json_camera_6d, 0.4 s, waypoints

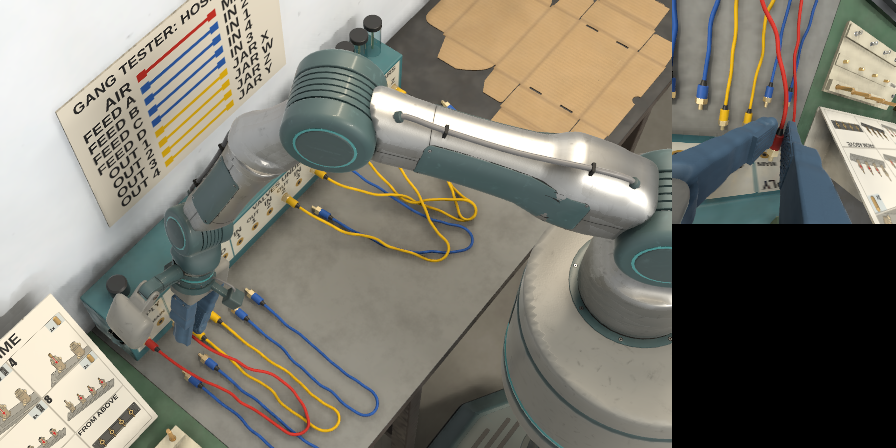R -240 174 1529, -19 70 69, -62 46 -63, 10. Camera 1502, -3 -50 -87
{"arm": {"position": [-0.240, 0.174, 1.529], "rotation": [0.759, 0.550, -0.349, -0.624, 0.460, -0.632], "gripper": 0.010}}

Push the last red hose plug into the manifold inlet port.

{"arm": {"position": [-0.258, 0.189, 1.571], "rotation": [0.757, 0.556, -0.343, -0.623, 0.454, -0.638], "gripper": 0.000}}
